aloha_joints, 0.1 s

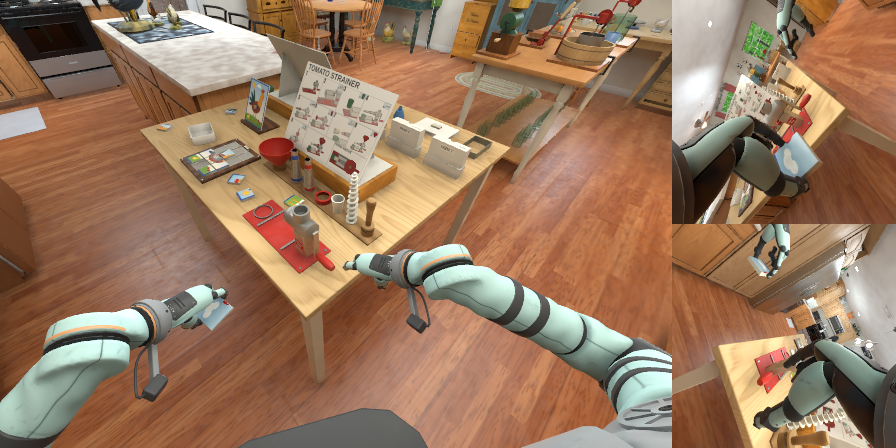R joints 15 49 -28 136 52 -71 24, 389 -151 162, 34 0 -94, 60 77 22, 46, tips 12 -1 105, 13 79 105, 5 37 62. L joints 11 42 -23 136 55 -78 18, 385 151 161, 34 0 -94, -60 77 -22, 31, tips 13 -9 105, 13 -69 105, 5 -38 53. Torso joints 314. Base. Camera 101 -17 645, 67 -17 -72, -23 -97 2
[0.188, 0.726, -0.399, 2.373, 0.959, -1.358, 0.322, 0.39, 0.013, -0.009, 0.105, 0.013, -0.069, 0.105, 0.005, -0.038, 0.053, 0.254, 0.863, -0.494, 2.367, 0.908, -1.239, 0.417, 0.57, 0.012, -0.001, 0.105, 0.013, 0.079, 0.105, 0.005, 0.037, 0.062, 0.314, 0.000, 0.000, 0.000]

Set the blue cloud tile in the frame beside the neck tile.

[0.190, 0.724, -0.401, 2.374, 0.957, -1.362, 0.325, 0.20, 0.014, -0.021, 0.104, 0.014, -0.059, 0.105, 0.005, -0.038, 0.052, 0.252, 0.866, -0.492, 2.366, 0.909, -1.235, 0.414, 0.57, 0.012, -0.001, 0.105, 0.013, 0.079, 0.105, 0.005, 0.037, 0.062, 0.314, -0.002, 0.053, -0.044]
